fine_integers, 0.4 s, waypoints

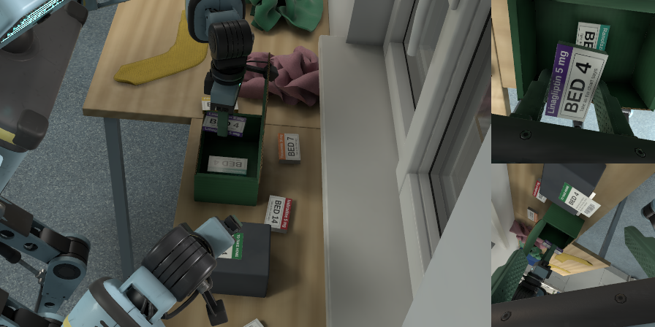R 465 -246 236, 11 67 -73, -72 -45 -53, 110. L 477 173 118, 0 -1 -100, -14 -99 1, 47. Base. Camera 499 -869 1070, 2 70 -72, 100 4 6
46536,-24604,23575,-21864,10005,2481,11000,47735,17272,11783,31249,-2235,-38,4678,0,0,0

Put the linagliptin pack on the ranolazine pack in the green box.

46513,-24590,23600,-21855,9998,2482,11000,49103,15121,10962,31418,-555,-39,4255,-22,17,0
